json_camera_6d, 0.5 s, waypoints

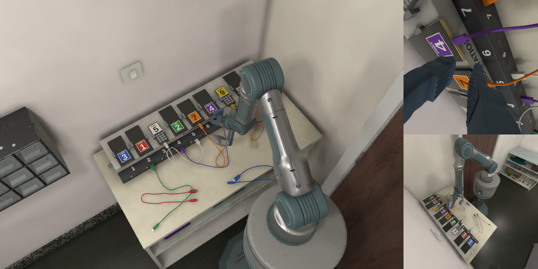R 59 -63 1698, -43 -7 90, -25 97 -4, 21. Base. Camera 2403, -3 -48 -88
{"arm": {"position": [0.059, -0.063, 1.698], "rotation": [0.868, 0.244, 0.433, -0.250, 0.967, -0.043], "gripper": 0.021}, "base": [0.000, 0.000, 0.000]}

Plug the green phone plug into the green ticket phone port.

{"arm": {"position": [0.039, -0.041, 1.689], "rotation": [0.861, -0.386, 0.330, 0.395, 0.918, 0.044], "gripper": 0.021}, "base": [0.000, 0.000, 0.000]}
